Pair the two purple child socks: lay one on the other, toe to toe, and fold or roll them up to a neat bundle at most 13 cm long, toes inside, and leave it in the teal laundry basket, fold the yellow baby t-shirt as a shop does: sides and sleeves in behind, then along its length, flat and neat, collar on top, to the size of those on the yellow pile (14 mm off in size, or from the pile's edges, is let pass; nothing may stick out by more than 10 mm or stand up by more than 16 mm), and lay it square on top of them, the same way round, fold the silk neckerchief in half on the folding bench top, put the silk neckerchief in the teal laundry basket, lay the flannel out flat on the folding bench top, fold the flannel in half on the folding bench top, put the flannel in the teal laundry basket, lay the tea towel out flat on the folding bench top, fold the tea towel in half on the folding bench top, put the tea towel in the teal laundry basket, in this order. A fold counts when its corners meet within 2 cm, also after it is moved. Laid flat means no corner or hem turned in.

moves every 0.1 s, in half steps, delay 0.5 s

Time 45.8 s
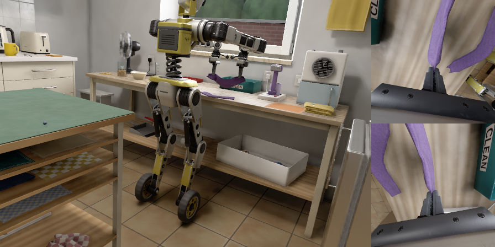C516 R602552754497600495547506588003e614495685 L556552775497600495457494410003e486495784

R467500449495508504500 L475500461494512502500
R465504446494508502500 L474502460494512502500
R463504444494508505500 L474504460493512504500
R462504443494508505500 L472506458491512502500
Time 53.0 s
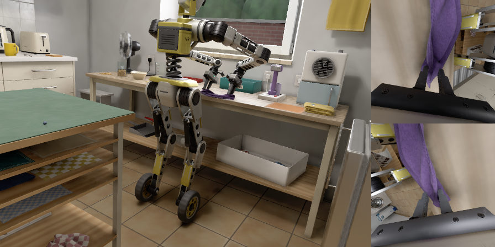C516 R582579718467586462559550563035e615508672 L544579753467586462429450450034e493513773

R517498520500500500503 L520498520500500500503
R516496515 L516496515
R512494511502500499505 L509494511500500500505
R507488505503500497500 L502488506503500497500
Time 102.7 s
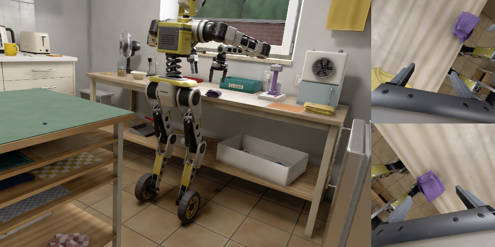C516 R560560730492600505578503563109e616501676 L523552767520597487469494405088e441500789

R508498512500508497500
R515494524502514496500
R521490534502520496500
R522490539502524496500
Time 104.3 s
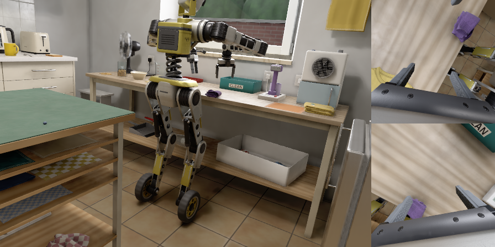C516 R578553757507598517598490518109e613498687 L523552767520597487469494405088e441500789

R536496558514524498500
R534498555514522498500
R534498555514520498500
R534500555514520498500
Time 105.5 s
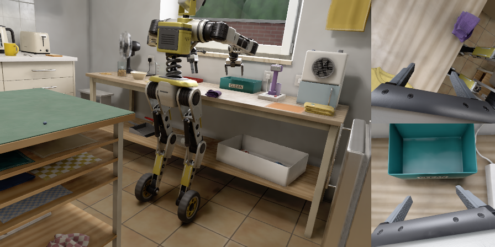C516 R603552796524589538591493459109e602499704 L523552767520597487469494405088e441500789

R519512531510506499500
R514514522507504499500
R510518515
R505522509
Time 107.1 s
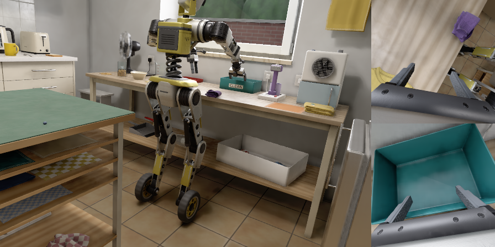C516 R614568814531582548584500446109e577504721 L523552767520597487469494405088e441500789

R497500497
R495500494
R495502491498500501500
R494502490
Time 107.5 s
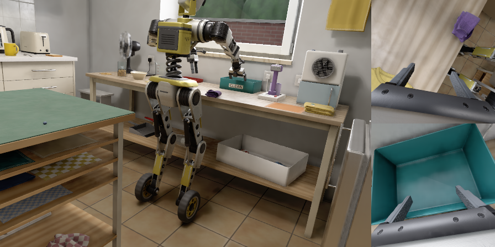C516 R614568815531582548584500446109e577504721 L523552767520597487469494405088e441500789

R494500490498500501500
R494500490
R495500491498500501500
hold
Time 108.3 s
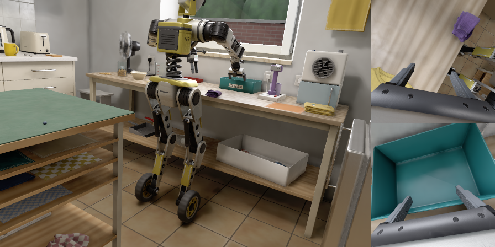C516 R612567811530583547584500446109e585506716 L523552767520597487469494405088e441500789

hold
R494500492498500501500
R489500483496500501500
R488502476494500502500e527498482
R484502472494500505500
R480502467493500504500
R477502464491500505500
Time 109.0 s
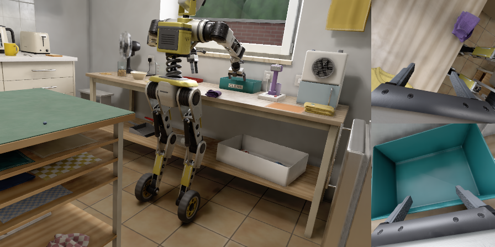C516 R611568811530583547584500446109e586507715 L523552767520597487469494405088e441500789

R475504461490500506500
R474504457491500508500
R471504454490500506500
R470504452488500508500
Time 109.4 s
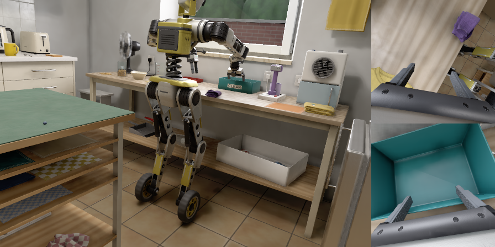C516 R608568805528586543584500446109e592507710 L523552767520597487469494405088e441500789

R468504453488500508500
R471502454488500508500e519498479
R470502452488500508500e519496479
R471502454490500506500e517498480
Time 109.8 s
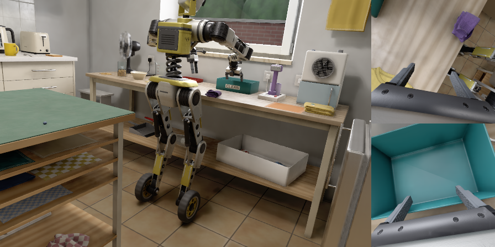C516 R602568796524590537584500446109e598508705 L523552767520597487469494405088e441500789

R471504454490500506500
R471504456490500506500
R474502460491500508500
R475502461491500508500
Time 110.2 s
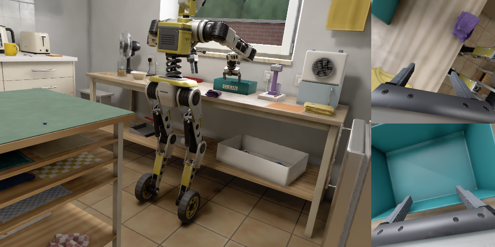C516 R596568785519594529584500446109e602508700 L523552767520597487469494405088e441500789

R480502464491500505500
R478504468491500505500
R484502475493500504500
R488502479495500504500
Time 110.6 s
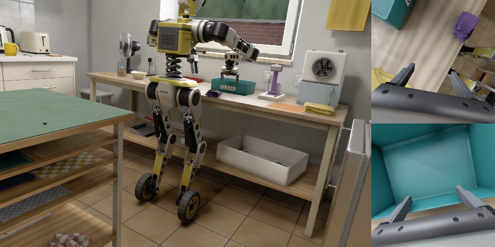C516 R589569776514597522584500446109e605509696 L523552767520597487469494405088e441500789

R490500485
R492500491498500501500
hold
hold
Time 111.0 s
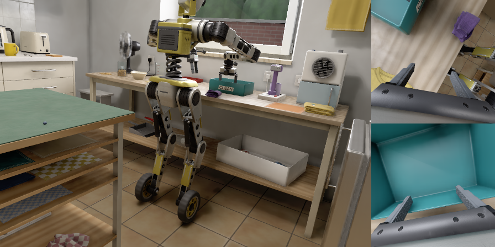C516 R585569769511598516584499446109e606509694 L523552767520597487469494405088e441500789

hold
R501496502
R504490505
R505484506500498500500
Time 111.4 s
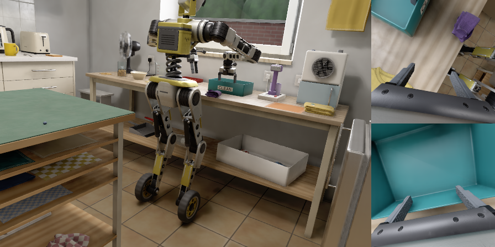C516 R584569767510598515584500446109e606510692 L523552767520597487469494405088e441500789

R502480506500496500500
R502478506500496500500
R503478503499496498500
R500476500499492498500
R496472495499488498500
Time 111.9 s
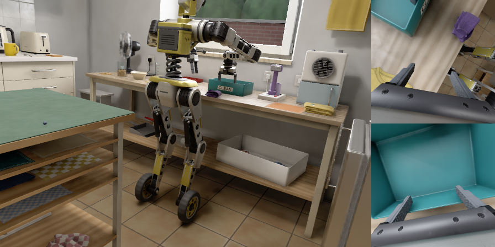C516 R584568768509598515585500447109e606509693 L523552767520597487469494405088e441500789

R495470491496484498500
R494470487494478500500e510476497
R490472485494474500500
R487478482494472500500
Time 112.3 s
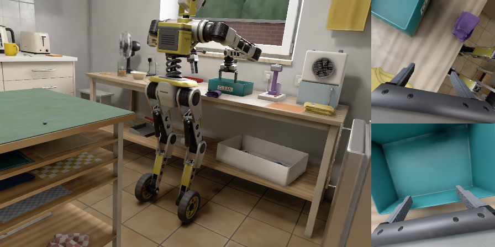C516 R584563768509598514587499450109e607507694 L523552767520597487469494405088e441500789

R486488480493470498500
R486496478493468498500
R483502470494466500500
R479502466494466500500
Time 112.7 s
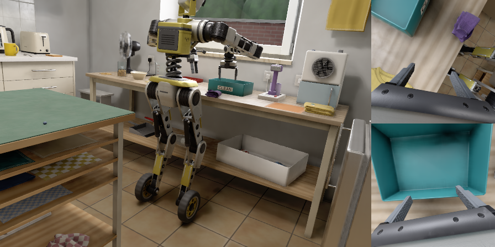C516 R583556765508599513594497467109e609502693 L523552767520597487469494405088e441500789

R477504464494466500500
R477506464494464500500
R476506463494464502500
R475506461494464502500
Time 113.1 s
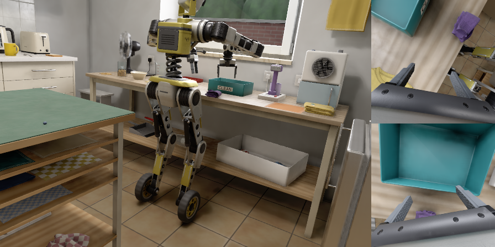C516 R580555761506599510599495488109e610501691 L523552767520597487469494405088e441500789

R474506460494464502500
R472508461496464501500
R475508461496464501500
R475510461497464503500
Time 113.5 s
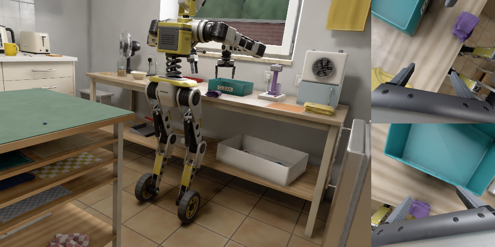C516 R575556753504600508599495515109e612502688 L523552767520597487469494405088e441500789

R474510460497464503500e505498488
R474512460497466503500e504500489
R473512462497466503500e502504490
R476514465497468503500e502506490
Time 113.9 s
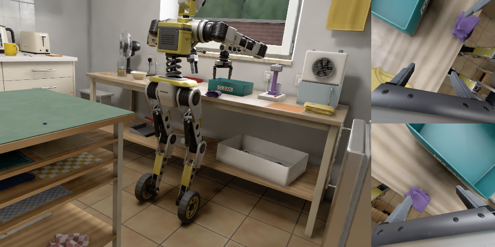C516 R569557744501600505591497541109e613502685 L523552767520597487469494405088e441500789

R482514473498474501500e502504493
R488516479500480500500
R490524485500484500500
R490532488499486498500
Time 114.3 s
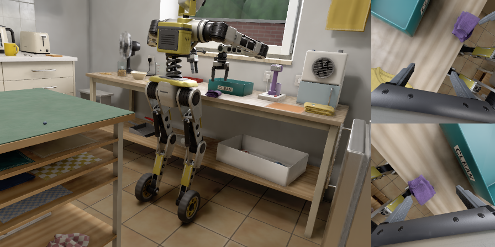C516 R563560736498600503577499564109e614503682 L523552767520597487469494405088e441500789

R491542489499488498500
R492548491499488498500
R495550491499490498500
R496550493499490498500
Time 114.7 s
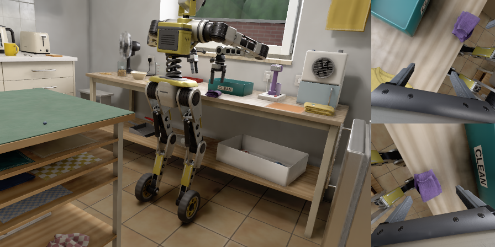C516 R560564731497600502566500576109e614504681 L523552767520597487469494405088e441500789

R495548494499492498500
R496542495499494498500
R496530495499496498500
R499520498
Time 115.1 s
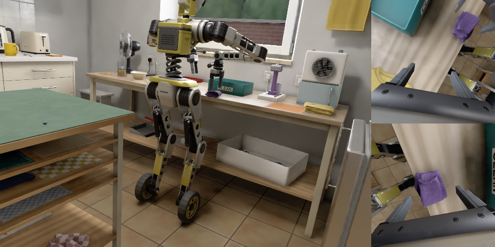C516 R558573729499600501559500581109e612509681 L523552767520597487469494405088e441500789

R499510498502498499500
hold
R500500500500500500500
hold
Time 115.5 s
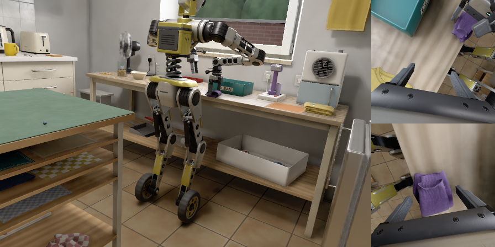C516 R557582728500600500554500584109e610513681 L523552767520597487469494405088e441500789

R498500501500500500493
hold
hold
R502500499500500500487
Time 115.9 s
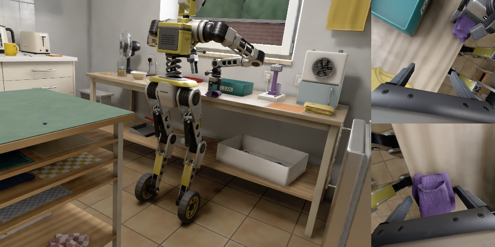C516 R557584727500600500554500584109e610513681 L523552767520597487469494405088e441500789

hold
hold
R500500500500500500487
hold
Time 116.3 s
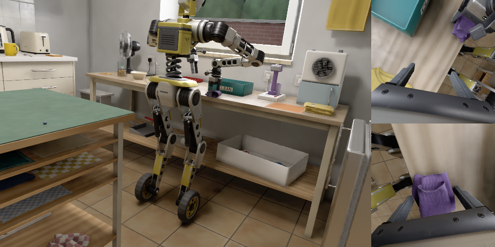C516 R557584727500600500554500584102e610513681 L523552767520597487469494405088e441500789

R500500500500500500487
hold
R500500500500500500491
hold
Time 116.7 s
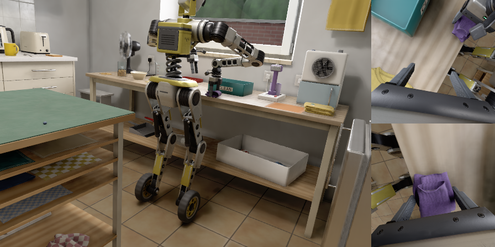C516 R557584727500600500554500584076e610513681 L523552767520597487469494405088e441500789

hold
hold
hold
hold
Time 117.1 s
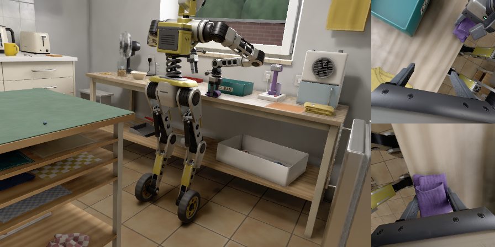C516 R557584727500600500554500584054e610513681 L523552767520597487469494405088e441500789

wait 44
R500500500500500500495
hold
hold
hold
hold
hold
hold
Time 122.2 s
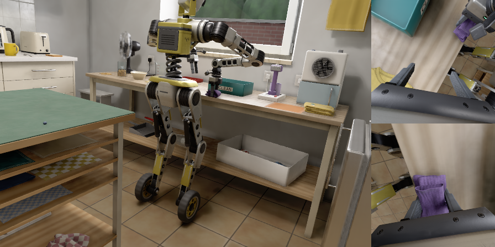C516 R557584727500600500554500584049e610513681 L523552767520597487469494405088e441500789

R498496501
R500490503
R501482502
R502476499
R500470500
R500468503
R501470502
R501474502
R501480502
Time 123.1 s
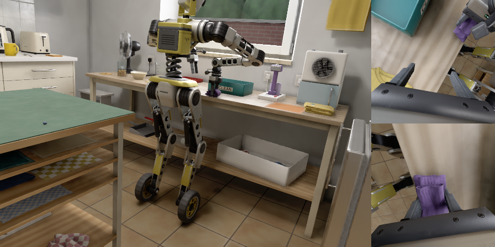C516 R557580727500600500554500584049e611512681 L523552767520597487469494405088e441500789

R500488500
R500494500
hold
hold
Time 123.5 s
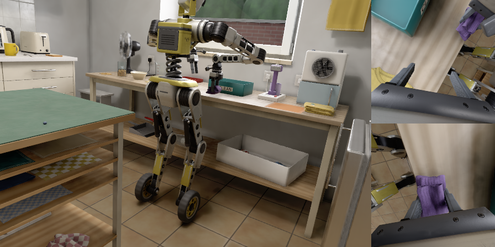C516 R557575728500600500554500584049e612509682 L523552767520597487469494405088e441500789

hold
hold
hold
R503490503e503488503
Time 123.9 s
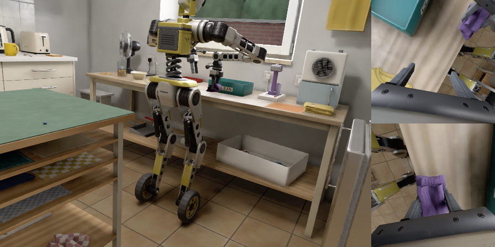C516 R557572728500600500554500584049e612508682 L523552767520597487469494405088e441500789

R506478508
R510466512
R513462515
R517458520
R521458522
R524460525
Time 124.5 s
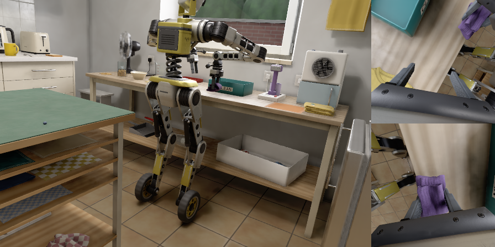C516 R558570729500600500554500584049e612506682 L523552767520597487469494405088e441500789

R522464526
R523472527
R525482526
R529490531
